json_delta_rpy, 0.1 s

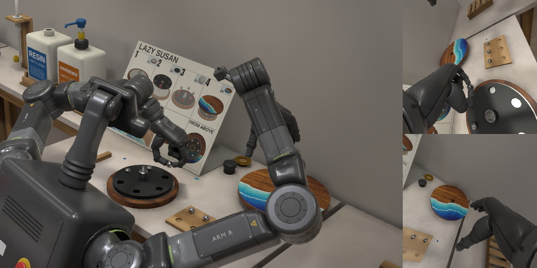R 560 -170 245, 0 0 -100, 100 0 0, 96, tips 15 -12 123, 21 106 124, 4 106 125, -13 107 122, -28 104 102. L 508 99 80, 1 -1 -100, -52 86 -1, 5, tips 18 -32 106, 18 -60 108, 6 -45 64, -10 -41 57, -22 -42 51. Camera -443 -940 890, 64 63 -45, 72 -69 7

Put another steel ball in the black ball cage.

{"left": {"position": {"x": 2.9, "y": 8.8, "z": -14.6}, "grip": 0.00, "ring": {"ring_x": 0.4, "ring_y": -1.7, "ring_z": -0.6}}}
